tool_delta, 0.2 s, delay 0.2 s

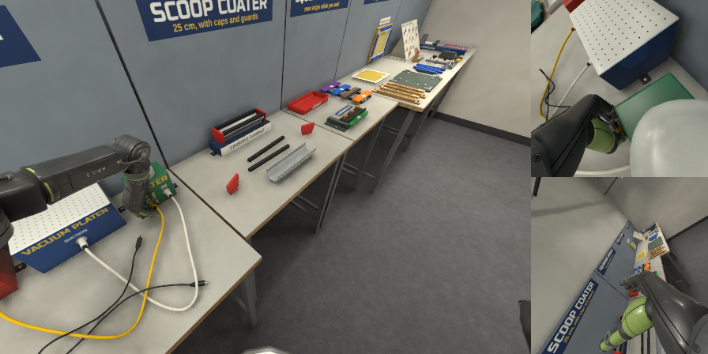R 146 -27 418, -66 19 73, 74 3 67, 96, tips 15 -12 123, 21 106 124, 4 106 125, -13 107 122, -28 104 102. L -367 536 435, 21 91 35, 62 -40 68, 9, tips 13 -37 124, 20 -61 126, 3 -61 126, -14 -57 122, -28 -54 110. Base. Camera 1403, 0 69 72, 100 0 0

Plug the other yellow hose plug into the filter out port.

R500500503500500500500 L521503499499502500491t510454470i499530485m502516492r501507497l500501500 B500500500
